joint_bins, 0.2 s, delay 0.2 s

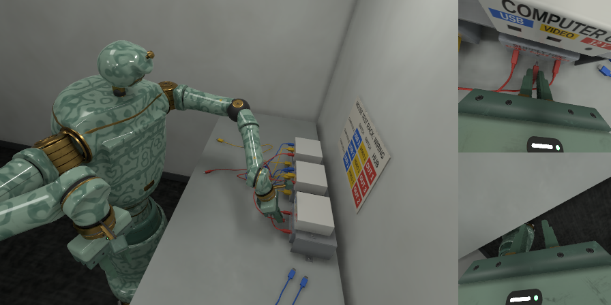R joints 127 77 -94 120 141 -122 86, 423 -363 252, 17 0 -98, 0 -100 0, 30. L joints 104 13 -119 71 88 -69 106, 676 121 44, 50 14 -86, 28 -96 1, 10. Torso joints 273. Base. Camera 736 -525 793, -33 73 -60, 89 46 7

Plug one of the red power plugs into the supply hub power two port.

128 128 128 128 128 128 128 69 128 128 128 128 128 128 128 0 128 128 128 128
